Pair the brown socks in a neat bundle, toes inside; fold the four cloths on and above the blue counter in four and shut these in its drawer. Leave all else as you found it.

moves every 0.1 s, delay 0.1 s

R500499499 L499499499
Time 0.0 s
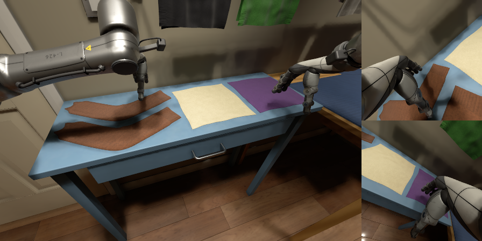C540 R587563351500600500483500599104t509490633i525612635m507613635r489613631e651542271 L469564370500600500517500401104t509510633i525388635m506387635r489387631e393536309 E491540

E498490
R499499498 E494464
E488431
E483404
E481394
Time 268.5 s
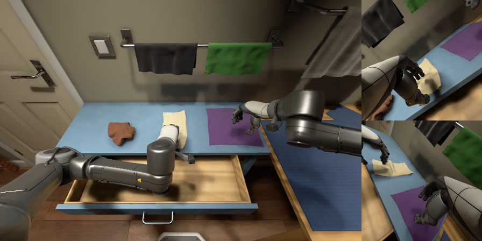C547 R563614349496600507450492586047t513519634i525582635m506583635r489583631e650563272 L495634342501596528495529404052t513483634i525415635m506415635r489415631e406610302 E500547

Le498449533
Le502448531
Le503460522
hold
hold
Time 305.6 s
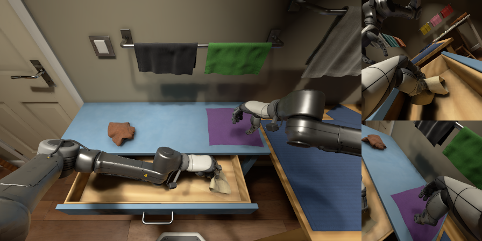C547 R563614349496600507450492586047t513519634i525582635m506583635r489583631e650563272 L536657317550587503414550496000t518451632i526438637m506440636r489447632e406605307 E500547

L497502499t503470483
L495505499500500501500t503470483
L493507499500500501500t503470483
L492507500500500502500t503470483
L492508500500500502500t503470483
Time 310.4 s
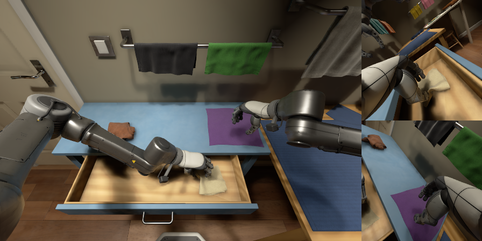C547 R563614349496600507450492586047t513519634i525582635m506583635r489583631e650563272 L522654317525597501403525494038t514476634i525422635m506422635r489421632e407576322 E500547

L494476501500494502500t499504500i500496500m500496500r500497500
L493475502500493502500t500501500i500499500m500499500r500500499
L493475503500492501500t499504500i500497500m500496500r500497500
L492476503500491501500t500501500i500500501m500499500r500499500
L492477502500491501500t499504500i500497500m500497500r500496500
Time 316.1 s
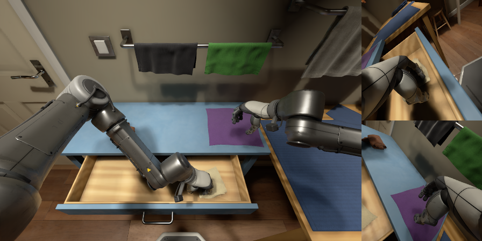C547 R563614349496600507450491586047t513519634i525582635m506583635r489583631e650563272 L520670304490599499401490490038t514477634i525423635m506423635r489422631e434567332 E500547

L499502494i501496501
L499502495
L499502495m501499501
hold
hold
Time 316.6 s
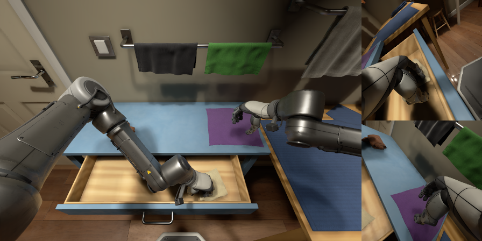C547 R563614349496600507450492586047t513519634i525582635m506583635r489583631e650563272 L521670302490600499401490490039t514477634i525422635m507422635r489422631e434568332 E500547

hold
L498500499t500501500i501495500m500498500r500499500
L498497499i501494500m500497500r500498500
L498493500500500500500t500501500
L498489500500500499500t500502500i500496500m499498500r500498500
L497486500i499501500m499500500e497488502
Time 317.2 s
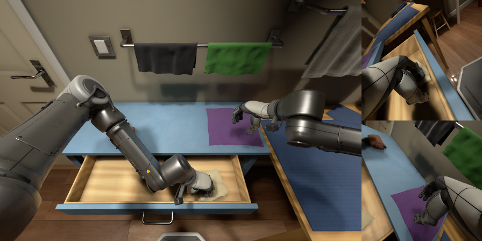C547 R563614349496600507450492586047t513519634i525582635m506583635r489583631e650563272 L520668302490600499401490490044t514478634i526417635m507419635r489420631e434567332 E500547

L497485500501500499500t500502500r500498500e497487502
L498485501501500498500r500499500e496486502
L498485501500500498500t500502500m500499500r500498500e493489501
L497484502500499498500e491491500
L497482503500498498500t500502500i500499500m500498500r500498500e489490500
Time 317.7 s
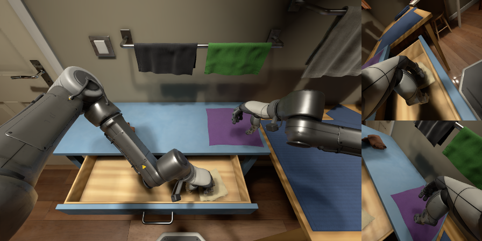C547 R563614349496600507450492586047t513519634i525582635m506583635r489583631e650563272 L520660303493600499401493490046t514480634i525418635m506418635r489417631e431561333 E500547

L498480506501496497500i500498500m500498500e489491499
L498479508501494496500t500502500e485493498
L497478510501492495500t500502500i500498500m500498500r500498500e481494497
L497478511501491495500
L497477512502490495500t500502500i500498500m500498500r500497500
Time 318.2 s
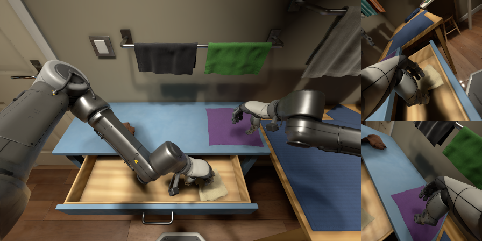C547 R563614349496600507450491586047t513519634i525582635m506583635r489583631e650563272 L519649307500600501402500480051t513483634i525416635m506416635r489415631e423557332 E500547

L497476512502490495500r500499500
L497477512502490495500t500503500i500498500m500498500r500498500
L498478512501490495500t500501500r500499500
L498481512501490496500t500503500i500497500m500497500r500497500
L498483511501491496500t500501500i500498500m500499500r500499500e492497497
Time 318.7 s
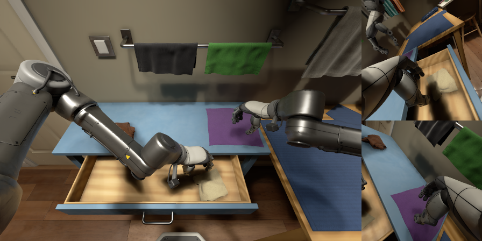C547 R563614349496600507450491586047t513519634i525582635m506583635r489583631e650563272 L518638314508600504408509462056t513485634i525413635m506413635r489413631e414556329 E500547

L498485508502492497500t500503500i500497500m500497500r500497500e492497498
L498488506502494497500m500498500r500498500e495499498
L498493503i500499500
L499498501500499499500
hold
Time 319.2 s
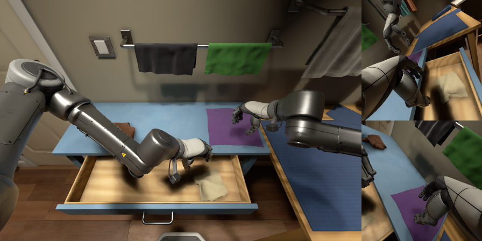C547 R563615349496600507450492586047t513519634i525582635m506583635r489583631e650563272 L518632318512599507413514453062t512488634i525410635m506410635r489410631e410555328 E500547

hold
L500499499500497501500t500499500i500501500m500501500r500501500
L500499498500493501500
L501500498500489501500i500501500
L502501498499487501500t500499500i500501500m500501500r500501500
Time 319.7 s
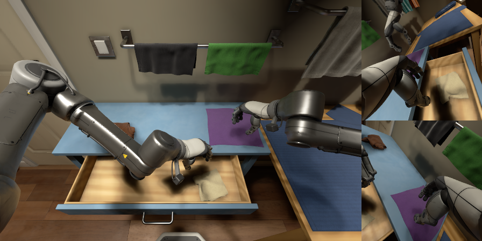C547 R563615349496600507450491586047t513519634i525582635m506583635r489583631e650563272 L518632318511599507416513447061t512488634i525411635m506411635r489410631e412555329 E500547

L502502497499486501500t500495500i500503500m500501500r500501500
L502502497499484501500t500498500i500501500m500501500r500501500e519511504
L502502497499482502500t500497500i500502500m500501500r500501500
L503502497499481502500t500501500i500501500m500502500r500502500
L503503497499481502500
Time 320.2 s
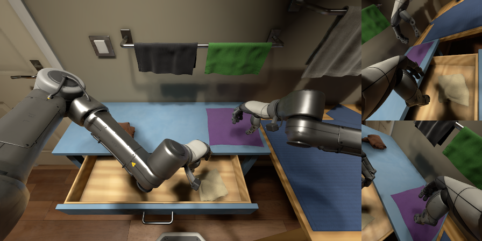C547 R563614349496600507450492586047t513519634i525582635m506583635r489583631e650563272 L520633317507600507435509424056t513484634i525413635m506412635r489412631e420561330 E500547

L503504497499481501500t500500501i500501500e525514502
L503504497499481501500t500499500m500501500r500501500
L503504496499482502500i500501500m500501500r500501500
L503505496499483502500t500496500i500502500m500502500r500501500
L502505497499484501500t500499500i500501500m500501500
